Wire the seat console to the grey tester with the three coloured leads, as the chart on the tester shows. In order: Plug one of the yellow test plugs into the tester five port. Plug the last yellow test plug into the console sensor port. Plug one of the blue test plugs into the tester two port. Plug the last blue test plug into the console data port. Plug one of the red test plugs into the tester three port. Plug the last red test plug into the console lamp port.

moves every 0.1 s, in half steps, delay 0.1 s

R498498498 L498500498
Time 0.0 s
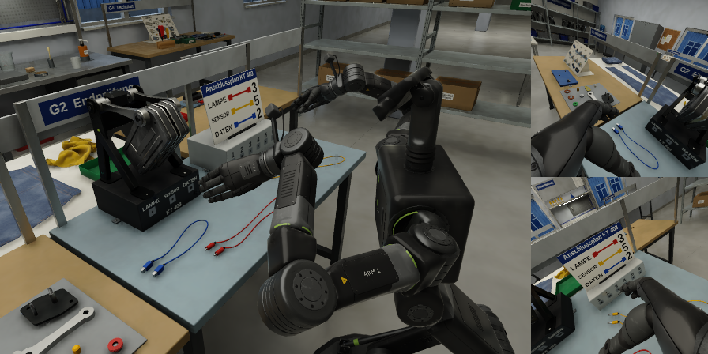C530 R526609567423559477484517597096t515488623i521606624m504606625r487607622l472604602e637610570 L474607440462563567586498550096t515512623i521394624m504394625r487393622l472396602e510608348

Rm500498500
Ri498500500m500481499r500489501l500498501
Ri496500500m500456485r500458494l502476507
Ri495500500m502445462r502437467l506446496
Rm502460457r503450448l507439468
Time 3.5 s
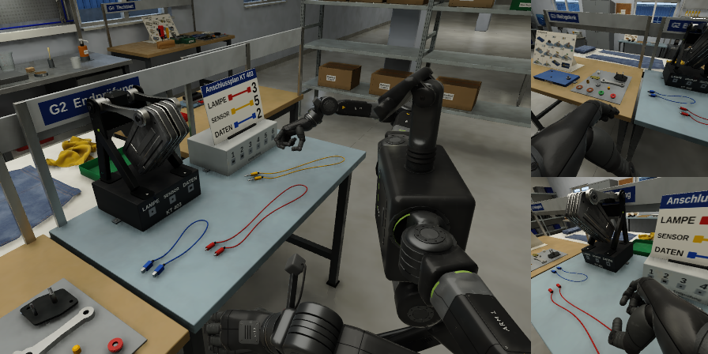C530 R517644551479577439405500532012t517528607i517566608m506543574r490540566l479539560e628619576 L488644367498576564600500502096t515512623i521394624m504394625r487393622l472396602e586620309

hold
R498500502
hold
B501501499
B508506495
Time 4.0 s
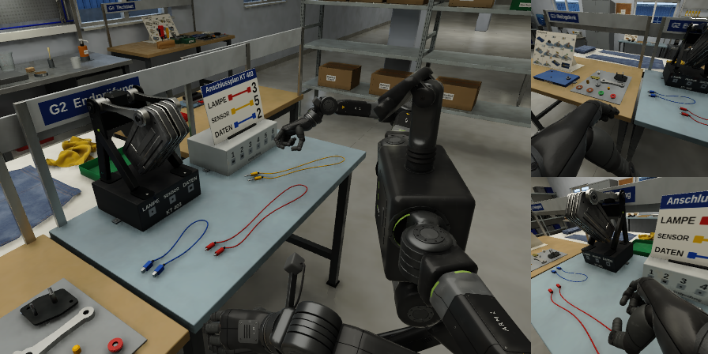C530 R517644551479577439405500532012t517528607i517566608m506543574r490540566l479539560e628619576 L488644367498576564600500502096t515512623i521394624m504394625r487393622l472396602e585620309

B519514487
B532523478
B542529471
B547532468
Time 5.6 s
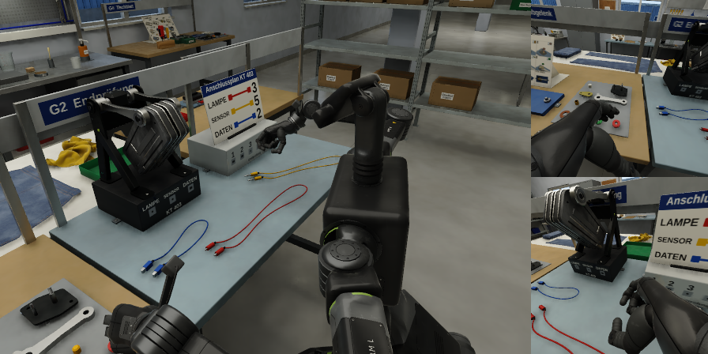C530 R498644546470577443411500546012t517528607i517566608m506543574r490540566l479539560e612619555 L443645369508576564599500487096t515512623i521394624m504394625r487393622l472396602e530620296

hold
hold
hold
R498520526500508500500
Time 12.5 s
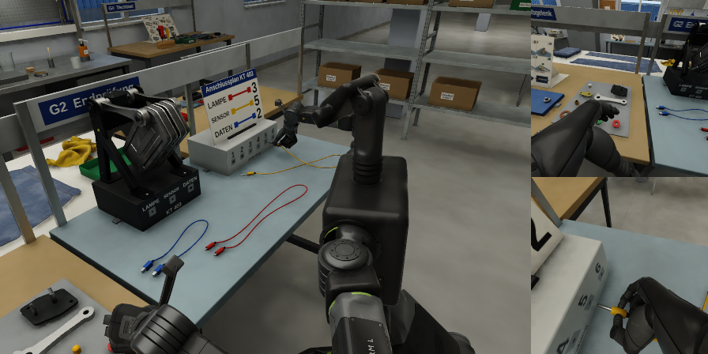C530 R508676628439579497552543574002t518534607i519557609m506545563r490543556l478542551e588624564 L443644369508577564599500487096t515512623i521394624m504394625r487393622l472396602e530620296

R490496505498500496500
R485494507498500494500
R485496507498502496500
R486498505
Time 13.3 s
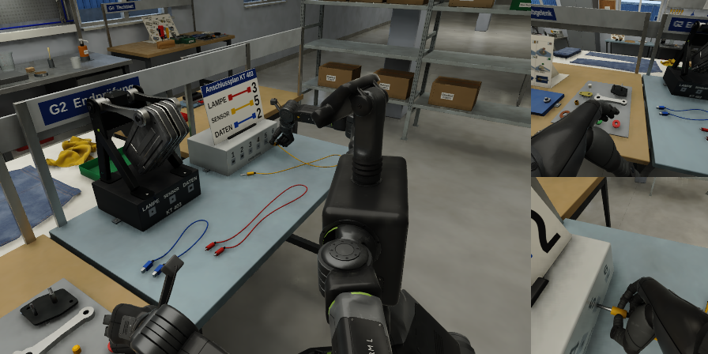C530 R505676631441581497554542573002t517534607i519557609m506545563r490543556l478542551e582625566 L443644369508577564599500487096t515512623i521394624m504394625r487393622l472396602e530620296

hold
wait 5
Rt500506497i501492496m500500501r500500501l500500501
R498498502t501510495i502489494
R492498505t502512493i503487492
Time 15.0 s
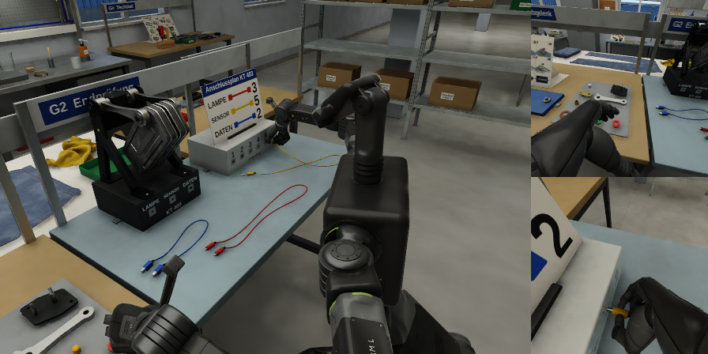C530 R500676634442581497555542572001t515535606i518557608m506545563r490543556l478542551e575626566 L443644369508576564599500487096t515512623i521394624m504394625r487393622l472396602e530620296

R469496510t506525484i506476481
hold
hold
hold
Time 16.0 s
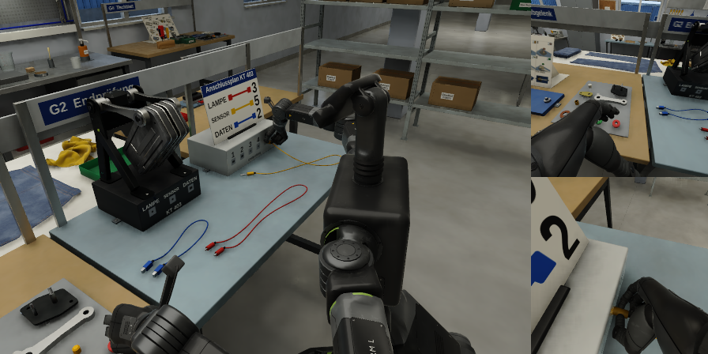C530 R498676635442581497555542572001t515535606i518557609m506545563r490543556l478542551e573626567 L443644369508576564599500487096t515512623i521394624m504394625r487393622l472396602e530620296

R504500496
hold
R500498496t505523485i506477483
Rt504519488i505480486m500501499r499501499l500501499
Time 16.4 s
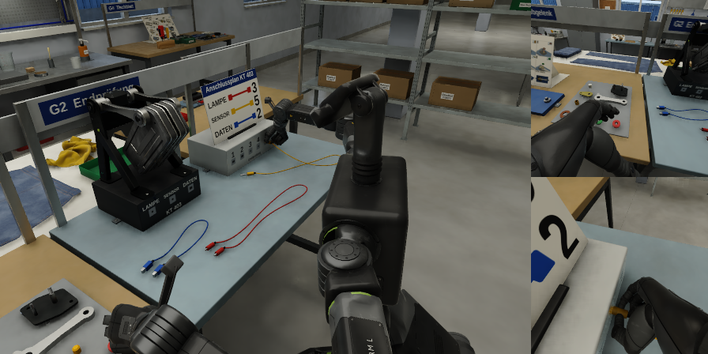C530 R499676635441581497554542573001t516535606i518557609m506545563r490543556l478542551e574626567 L443644369508577564599500487096t515512623i521394624m504394625r487393622l472396602e530620296

Rt503517490i504482488
Rt503519488i504481486r500500499
Rt503522486i505479484l500500501
Rt504524484i506477482m500500501l500499501
R500498500t502513493i503487492
R498498500t500499500i500499500m500500499l500500499
R498498502i500501500m500500499
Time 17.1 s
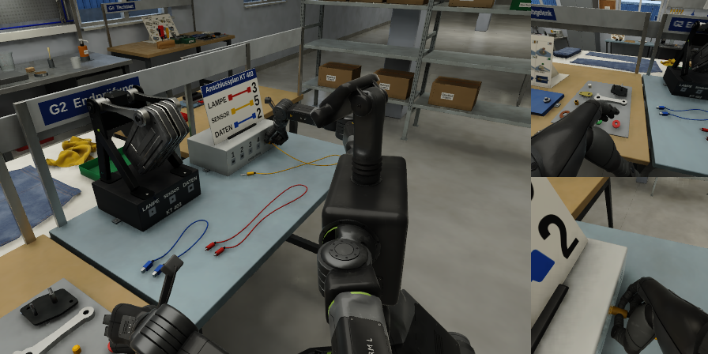C530 R499676635441581497554542573002t516534606i518557609m506546562r490543555l478542551e574626567 L443644369508577564599500487096t515512623i521394624m504394625r487393622l472396602e530620296

Rt500498500i500502500
Rt500498499i500502499
Rt501497500i500503499m500500501r500500501l501500501
Rt500493501i499507499m500499505r500499502l501498502
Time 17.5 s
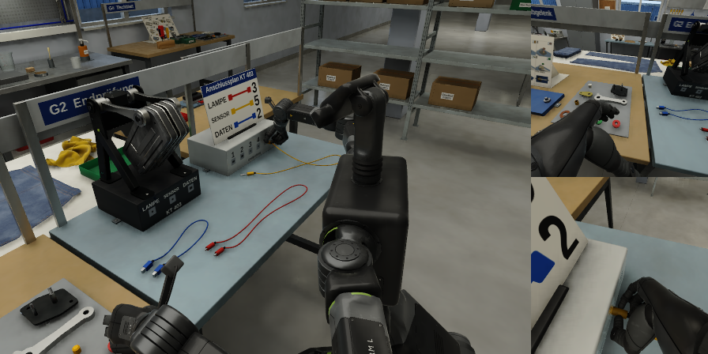C530 R499676635441581497554542573006t516532606i518559608m506546561r490543555l477542550e574626567 L443644369508577564599500487096t515512623i521394624m504394625r487393622l472396602e530620296

Rt500495500m500499506r500498506l500499504
R498498498t501499500i500503500m500500506r500496505l501498506
R506490494500498500500t501502499m500500506r500498506l500500504
R527472486502494500500t501502500m500500505r500500504l501500502
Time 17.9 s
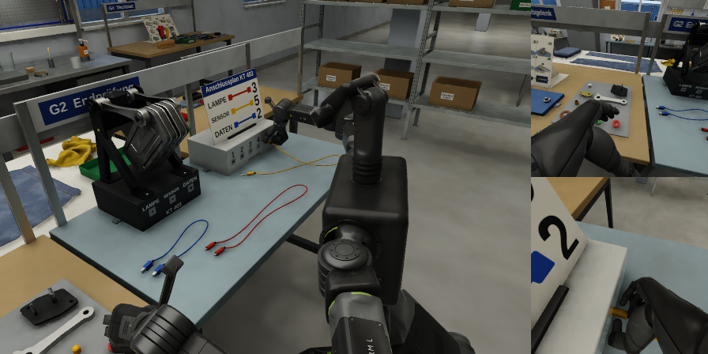C530 R499676635441581497554542573013t517527607i518565608m506545568r490540561l478540555e574626567 L443644369508577564599500487096t515512623i521394624m504394625r487393622l472396602e530620296

R548456473508486505500m500499504r500501503l500500502
R553456453517474509500m500499503r500500502
R545464429525462512500r500500502
R526478406529456514500l500500502e625482460
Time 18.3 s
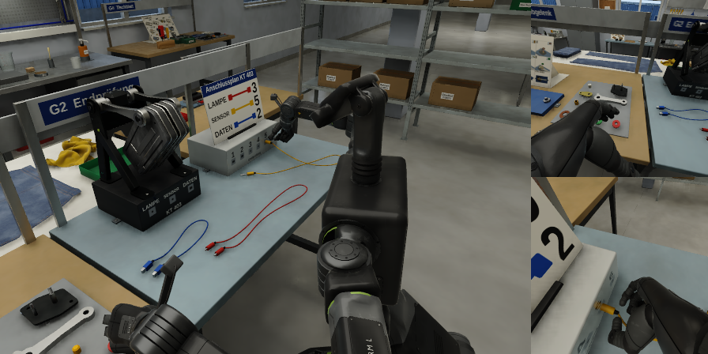C530 R507669629439579496544538582011t518529607i518565608m506544574r490540565l478540557e593622563 L443644369508577564599500487096t515512623i521394624m504394625r487393622l472396602e530620296

R505488390529456516500t500499500i500502500e601488461
R482500385525456514500i499502500
R462510383524456508500l501499501
R447520388522456501500
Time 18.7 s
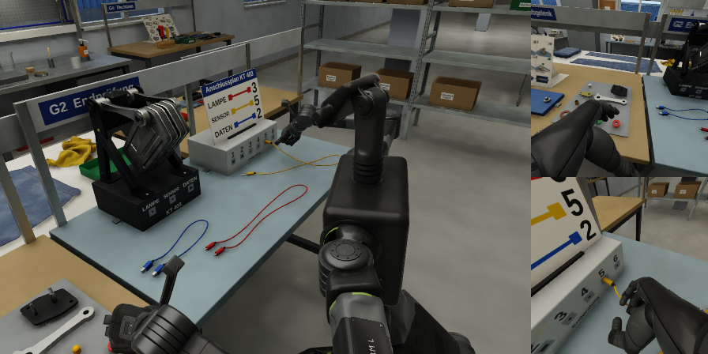C530 R507667608434575492515523596012t518528607i517567608m506544574r490541566l478540559e608620557 L443644369508576564599500487096t515512623i521394624m504394625r487393622l472396602e530620296

R437528394520456497500
R430538403520456493500
R433544419522458494500
R446544444520464495500
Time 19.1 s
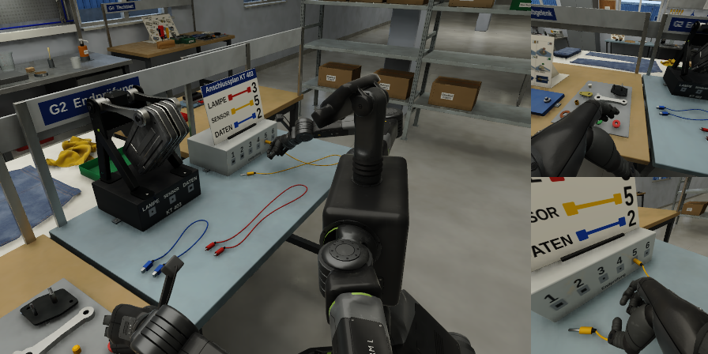C530 R495673588439578485487509599013t518528607i517567608m506544574r490540566l479539560e603621559 L443644369508576564599500487096t515512623i521394624m504394625r487393622l472396602e530620296

R464536468514474499500
R481524487508484501500
R492512495
hold
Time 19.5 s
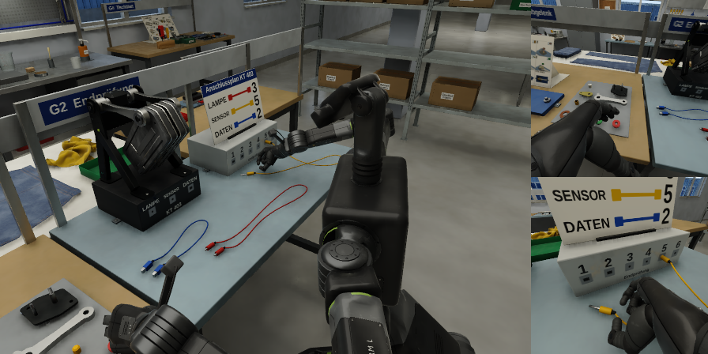C530 R489679582443580483472500596013t518528607i517567608m506544574r490540566l479539560e600621561 L443644369508576564599500487096t515512623i521394624m504394625r487393622l472396602e530620296

hold
R498498502
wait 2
R488502501502498498500
R474506502502498494500
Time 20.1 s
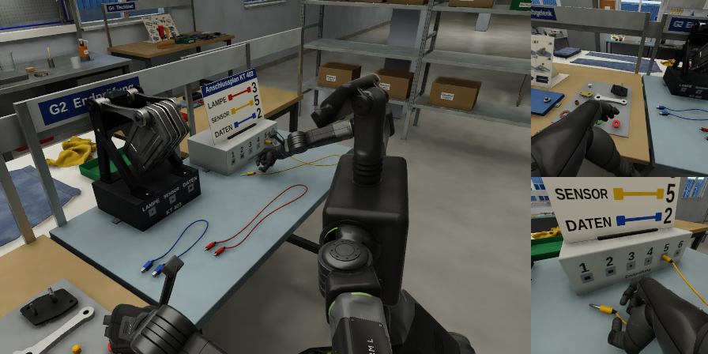C530 R489680582443580483471500596013t518528607i517567608m506544574r490540566l479539560e599622561 L443644369508576564599500487096t515512623i521394624m504394625r487393622l472396602e530620296

R462516503503498488500
R456526501503500486500
R464534502505500486500
R474534500505500488500t500502500i500498500
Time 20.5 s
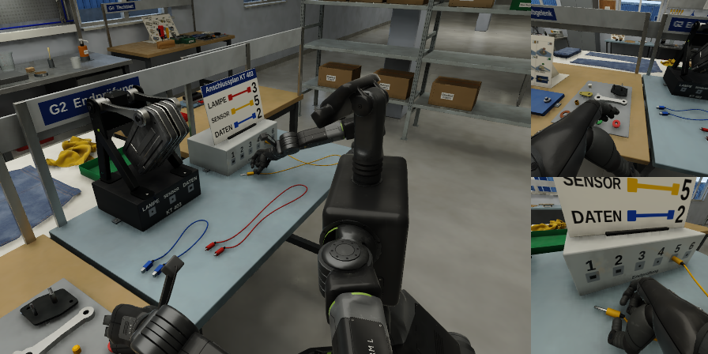C530 R482684582449585484470500596013t518528607i517567608m506544574r490540566l479539560e590624564 L443644369508577564599500487096t515512623i521394624m504394625r487393622l472396602e530620296

R486526499t500505500i501495500
R494516498i501495500
R498508500i501495500
Ri500495500
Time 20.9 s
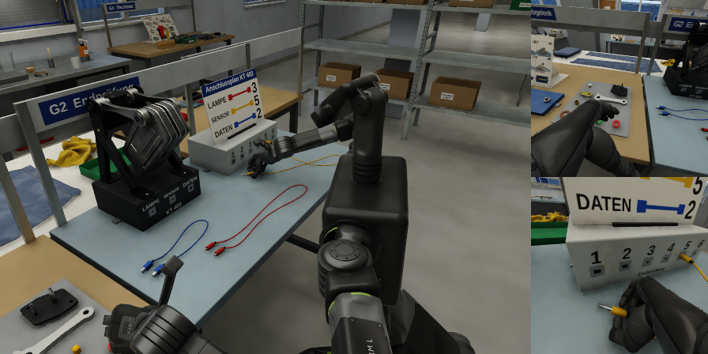C530 R480688582452586485470500596006t518532607i518562608m506543574r490540566l479539560e587626565 L443644369508576564599500487096t515512623i521394624m504394625r487393622l472396602e530620296

R498502500500500498500t500497500i500495500
Rt500496500i501495500
Rt500500499i500498499
Rt501506498i501496497m500500498r500500498l500500498
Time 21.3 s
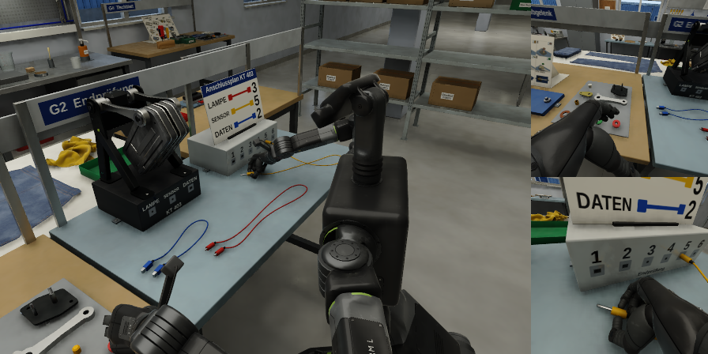C530 R480688582452587485471500596006t518530606i519557608m506543574r490540566l479539560e586626565 L443644369508576564599500487096t515512623i521394624m504394625r487393622l472396602e530620296

Rt501510496i501493495m500500497r500500497
Rt501510496i502492495m500500497l501500497
Rt500507497i501493497m500500497r500500497
Rt500503499i501496499m500500497r500500497l501501497
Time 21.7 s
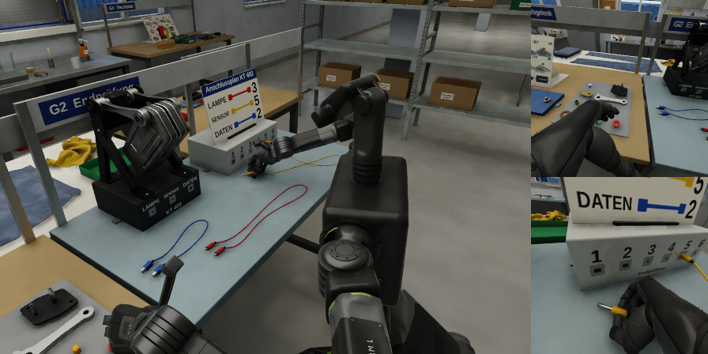C530 R480688582453587485470500596002t518533606i519557607m506544570r490540563l479539557e586626565 L443644369508576564599500487096t515512623i521394624m504394625r487393622l472396602e530620296

Rm500500497r500500497
Rm500500497r500500497l500500498
Rm500500497r500500497l500500498
hold
R498498500m500500497r500501498l500501498
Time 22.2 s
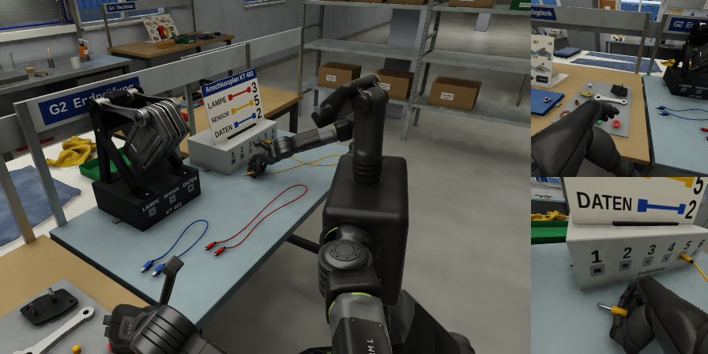C530 R480688582452587485470500596002t518533606i519557608m506544566r491540558l479540553e586626565 L443644369508576564599500487096t515512623i521394624m504394625r487393622l472396602e530620296

R497474492500504500500
R491444479500508502500
R481422451500522504500m500501499r499501499l500501499
R469424422497536508500
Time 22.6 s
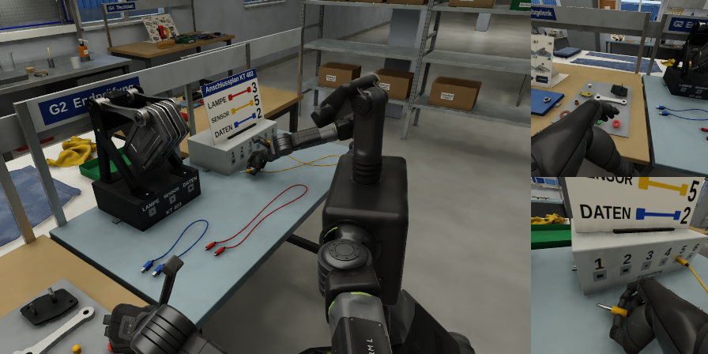C530 R479680579451586488477500597002t518533606i519557608m506544563r490541557l479541552e586625565 L443644369508577564599500487096t515512623i521394624m504394625r487393622l472396602e530620296

R459438395497540510500t500504498i501494497r499501499e419504513
R450454386499538512500t500505497i501493496r500502499e387508508
R444468382501534510500t500506497i501492496
R440480378499532508500t501507496i501491495
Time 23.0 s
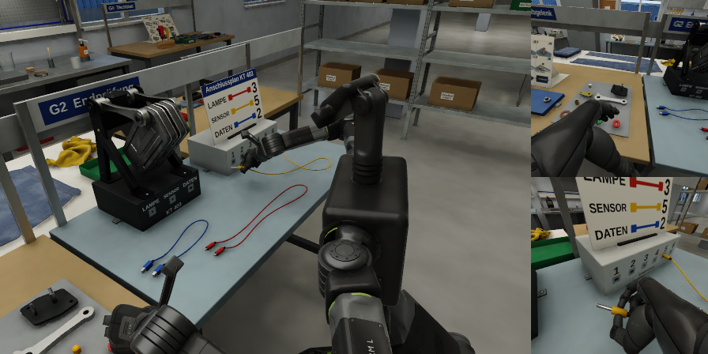C530 R470670559443582501501500600002t518534606i519557608m506545563r490543556l478542551e568627567 L443644369508577564599500487096t515512623i521394624m504394625r487393622l472396602e530620296

R438488380500530504500t501508496
R436492379500530502500t501509495i501490494e325510454
R432498381500528498500e324484436
R428502383500528496500t501508496i502491495e327454416
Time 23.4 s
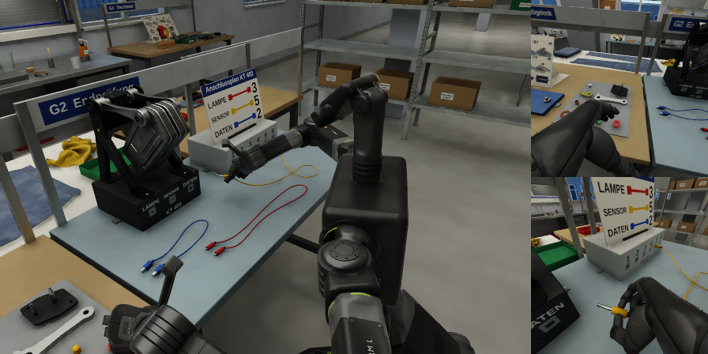C530 R458668536443581512521501598002t518534606i518557608m506545563r490543556l478542551e536628560 L442645369508577564599500487096t515512623i521394624m504394625r487393622l472396602e530620296

R425506387498528494500e340438399
R421508392497528492500e356430380
R415514400497530490500e371434363
R408520412495534490500e386448350
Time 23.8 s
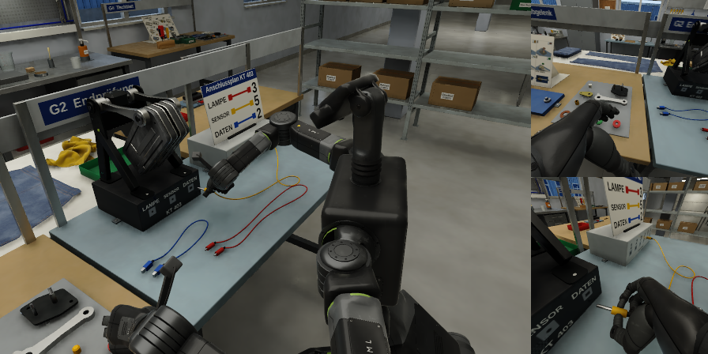C530 R443671516450584521539500592002t518534606i520557608m506545563r490543556l478542551e507616538 L442645369508576564599500487096t515512623i521394624m504394625r487393622l472396602e530620296

R414526438495534492500e415480366
R426526469496530496500
R452518495498520498500
R478512505498510500500
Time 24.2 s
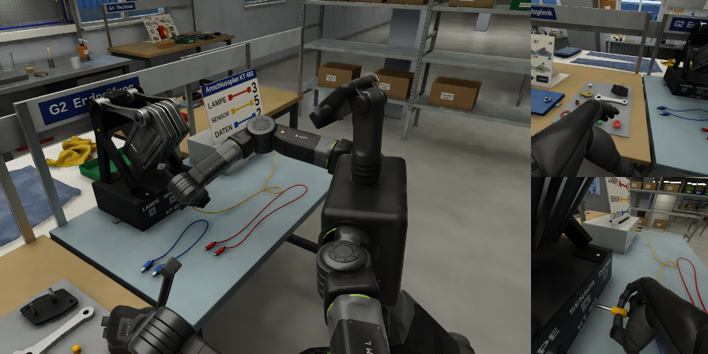C530 R428676508459587529557499582002t518534606i520557608m506545563r490543556l478542551e494615517 L442645369508576564599500487096t515512623i521394624m504394625r487393622l472396602e530620296

R493502508
R500500504t501504497i500494497
Rt500503498i499496498
hold
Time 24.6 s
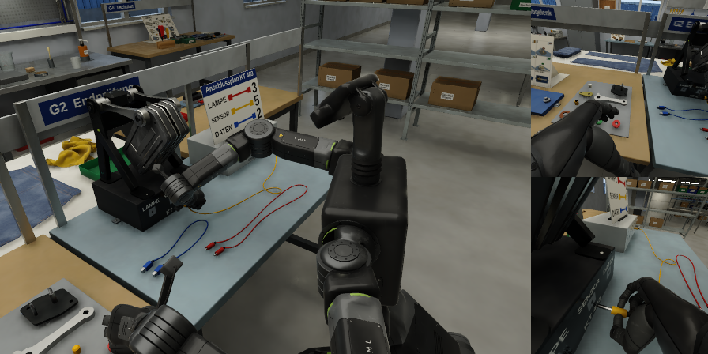C530 R427676508459587529558500582002t518534606i519557608m506545563r490543556l478542551e493616516 L442645369508576564599500487096t515512623i521394624m504394625r487393622l472396602e530620296

hold
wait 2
R504498502
R506498504
hold
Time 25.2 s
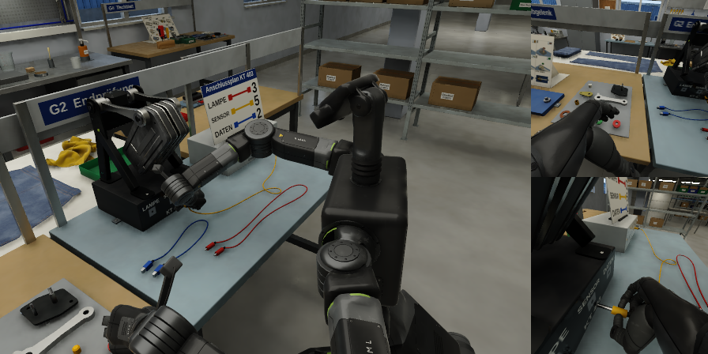C530 R428676508459587529558500582003t518534606i518558608m506545563r490543556l478542551e494616516 L442645369508576564599500487096t515512623i521394624m504394625r487393622l472396602e530620296

hold
hold
R498496504498504496500
R493496508496508494500
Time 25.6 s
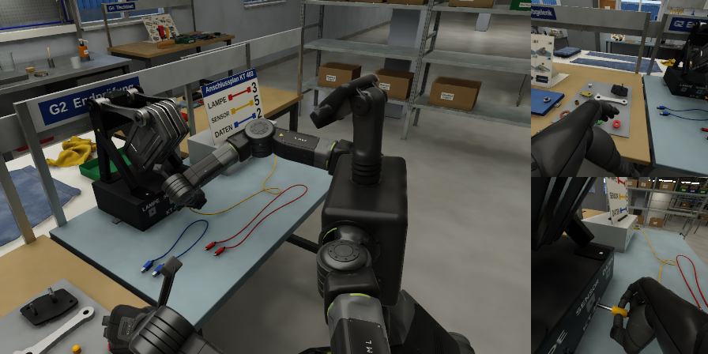C530 R428676509460587529558500581003t518534606i518558608m506545563r490543556l478542551e494616516 L442645369508576564599500487096t515512623i521394624m504394625r487393622l472396602e530620296

R491496509
R491498509
R493498508498500500500
R493498508
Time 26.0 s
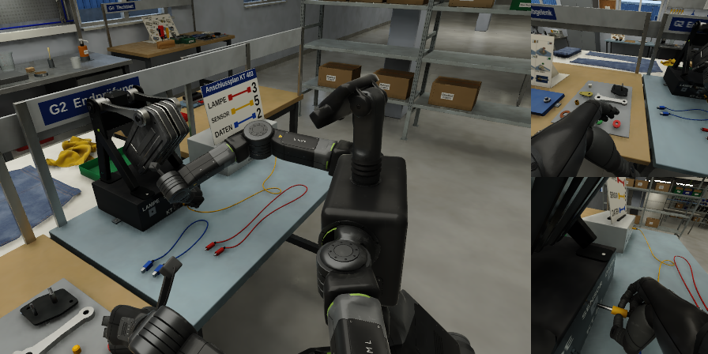C530 R426676511463588529561500580003t518534606i518558608m506545563r490543556l478542551e493617515 L442645369508576564599500487096t515512623i521394624m504394625r487393622l472396602e530620296

R496498506
R496498506
hold
hold
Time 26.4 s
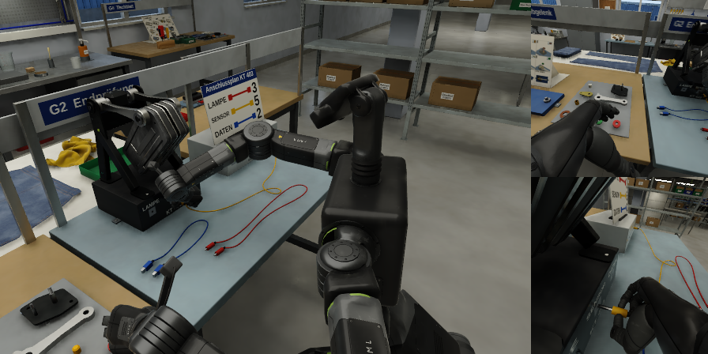C530 R425676511463588528560500580003t517534606i518558608m506545563r490543556l478542551e493617514 L442645369508576564599500487096t515512623i521394624m504394625r487393622l472396602e530620296

hold
R500498502i501494497r500500501
R498498502t501508496i502490495m500500501r500499501l500500501
R494498506t501510495i502488493
R489498509
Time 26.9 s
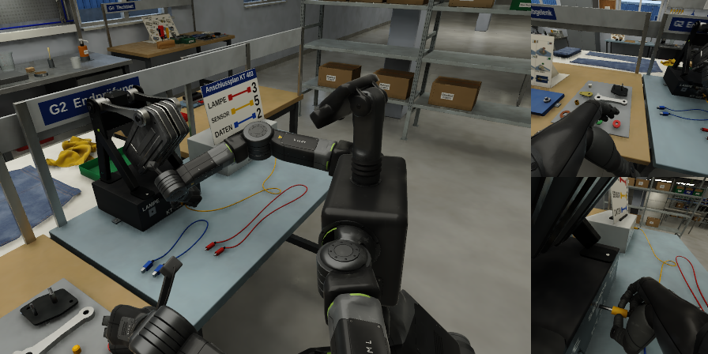C530 R424676511463588528560500580002t517534606i518557608m506545563r490543557l478542552e492617514 L442645369508576564599500487096t515512623i521394624m504394625r487393622l472396602e530620296

R487498513t502512494i503487493m500500499r500501499l500500499
R485498513
R483496515t503513494
R481498515t502515492i503484491
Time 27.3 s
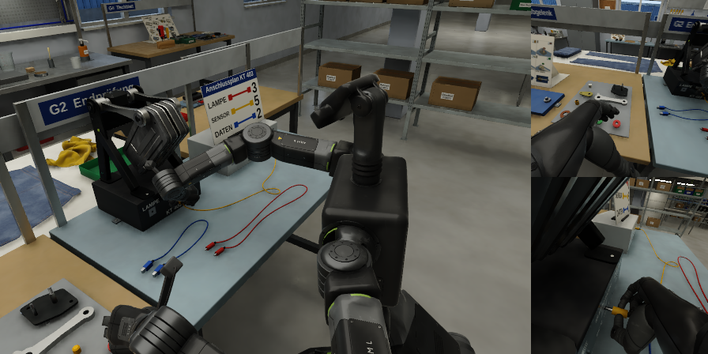C530 R421676513463589528560500580002t517534606i518557608m506545563r490543556l478542551e492618512 L443645369508576564599500487096t515512623i521394624m504394625r487393622l472396602e530620296

R481496515t503518490i504482489
R479496517t504520488i504480487
R479498519t505522486i505478484
R479498519t506524484i506477482
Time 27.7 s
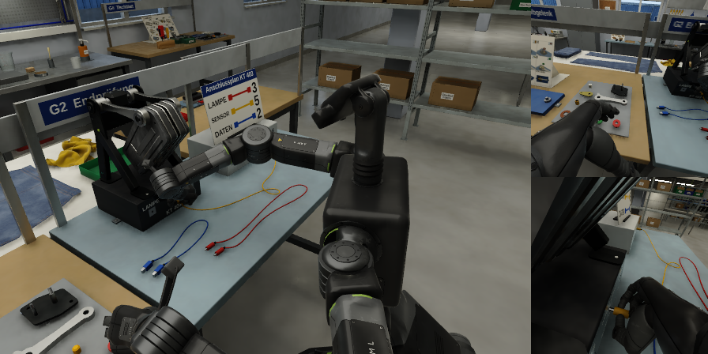C530 R419676514463589528560500580001t515535606i519557608m506545563r490543556l478542551e491619510 L443644369508576564599500487096t515512623i521394624m504394625r487393622l472396602e530620296

R483498515
hold
hold
hold
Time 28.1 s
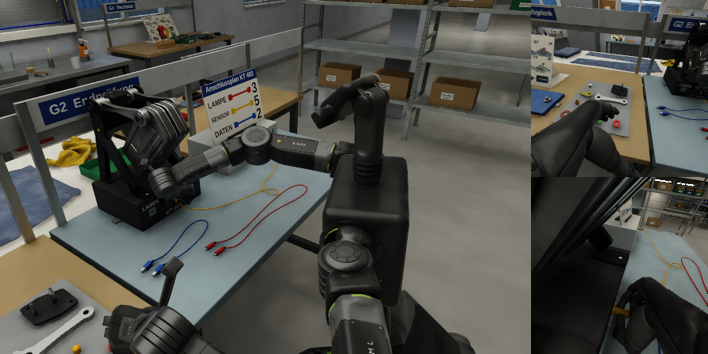C530 R418676515463589528561500580001t515535606i518557608m506545563r490543556l478542551e491619509 L443644369508576564599500487096t515512623i521394624m504394625r487393622l472396602e530620296

hold
R497498508
R502498504
R506498502
R508498501
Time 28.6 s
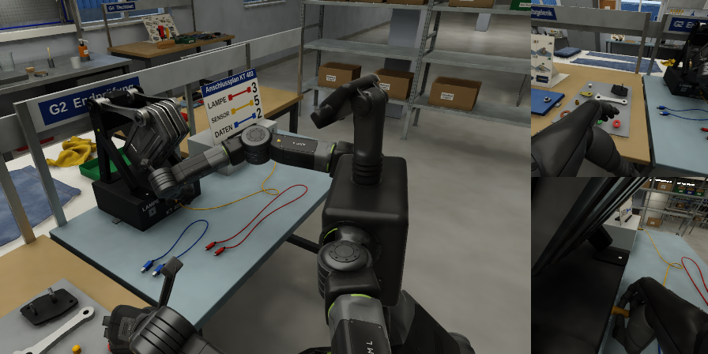C530 R418676515463588528560500580001t515535606i518557608m506545563r490543556l478542551e491618510 L442645369508576564599500487096t515512623i521394624m504394625r487393622l472396602e530620296

hold
R506498500
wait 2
R502498502t502513492i503487492
R500498504t499500500i500499500
Rt500499500i500501500
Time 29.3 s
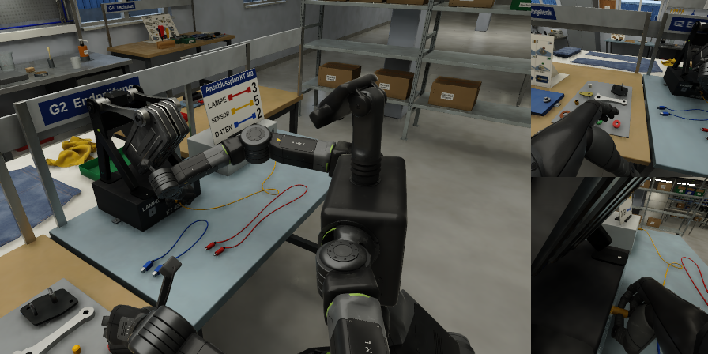C530 R419676515463588528560500580001t516535606i518557608m506545563r490543556l478542551e491618510 L442645369508576564599500487096t515512623i521394624m504394625r487393622l472396602e530620296

Rt501498500i500501500
Rt501498499i500502499
Rt501497500i500502500
Rt501493501i499508499m500499504r500498503l501499503
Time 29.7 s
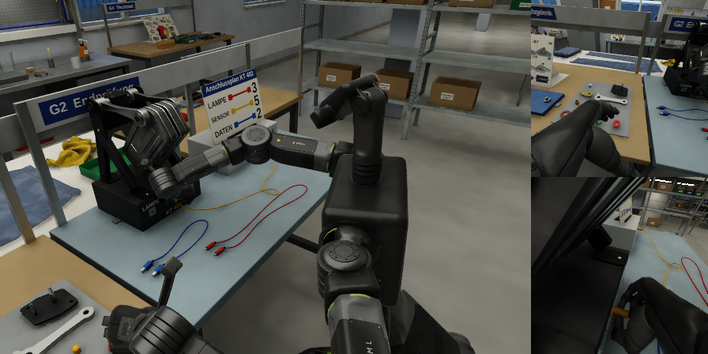C530 R418676515463588528560500580005t516532606i518559608m506545563r490543556l478542551e491619510 L442645369508576564599500487096t515512623i521394624m504394625r487393622l472396602e530620296

Rt501493501i499506499m500498507r500499503
Rt501498500m500499509r500498506l501498506
R504496498t501502499r500499504
R519480487500492500500m500501504l500500503
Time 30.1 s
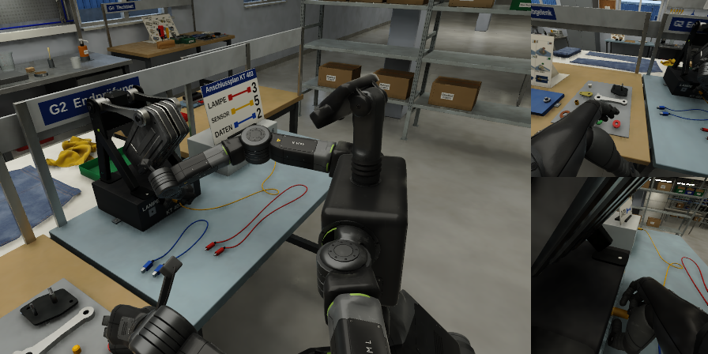C530 R418676515463588528560500580013t517526607i517566607m506543571r490541561l479540556e491618510 L442645369508576564599500487096t515512623i521394624m504394625r487393622l472396602e530620296

R538460472500482502500i500499501m500501503r500500502l500500502
R547452463500466506500t500501500l500500502
R547462459499454508500r500500502
R543476455501444510500r500500502
